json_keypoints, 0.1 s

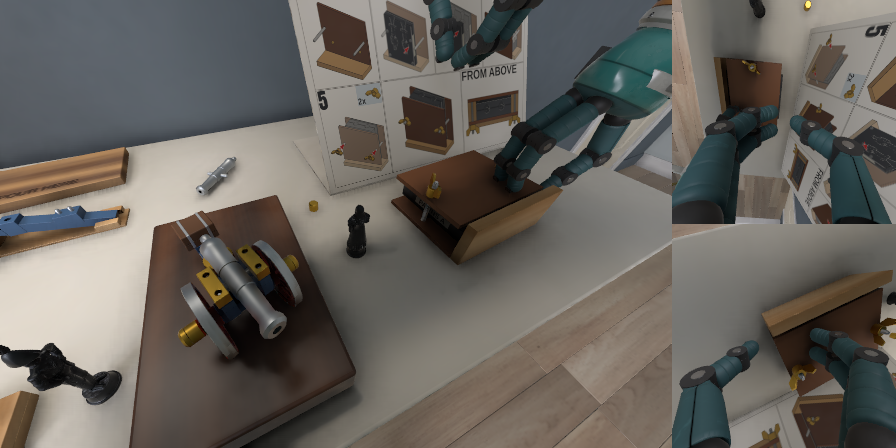R 491 -150 52, -12 27 -95, -41 86 30, 56, tips 0 -37 145, 12 37 146, -12 36 146. L 509 -21 179, 1 0 -100, 70 71 1, 13, tips 0 15 146, 12 -14 147, -12 -14 146. Base. Head 15 45. Camera 185 21 225, 68 18 -71, 26 -97 0
{"right": {"points": [505.6, -183.0, 166.8, 506.7, -182.9, 40.9, 475.2, -117.4, 63.7], "thumb": [0.0, -36.8, 145.1], "index": [11.5, 36.5, 146.3], "middle": [-11.5, 36.5, 146.4]}, "left": {"points": [507.7, -21.3, 299.3, 520.5, -9.6, 179.5, 497.5, -32.8, 179.2], "thumb": [0.0, 15.3, 145.7], "index": [11.5, -14.4, 146.6], "middle": [-11.5, -14.4, 146.2]}, "base": [0.0, 0.0, 0.000], "head": [0.263, 0.787]}

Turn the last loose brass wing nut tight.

{"right": {"points": [503.0, -181.1, 152.3, 502.0, -179.3, 28.5, 476.8, -126.1, 44.5], "thumb": [0.0, -37.1, 145.1], "index": [11.5, 32.0, 148.3], "middle": [-11.5, 28.5, 146.4]}, "left": {"points": [484.7, -24.6, 268.0, 492.1, -9.5, 148.1, 479.1, -39.7, 148.0], "thumb": [0.0, 15.3, 145.2], "index": [11.5, -15.0, 146.2], "middle": [-11.5, -14.7, 146.3]}, "base": [-0.1, 0.0, 0.000], "head": [0.265, 0.785]}
